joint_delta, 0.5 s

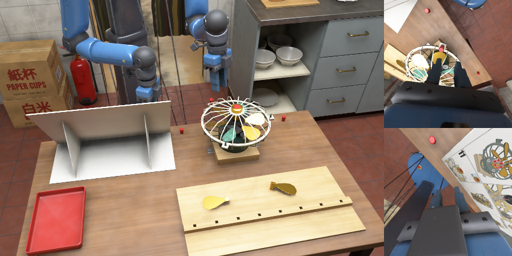R joints -21 -23 124 0 -101 -12, 275 -140 92, 0 0 -100, 54 -84 0, 32. L joints -26 3 120 -3 -114 36, 425 59 203, 17 -3 -99, -19 98 -6, 32. Torso joints 835. Base. Camera 1171 -618 901, -60 45 -67, 60 80 -1

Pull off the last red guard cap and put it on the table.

R501499501500500499500 L438496452482525475500 B500500500
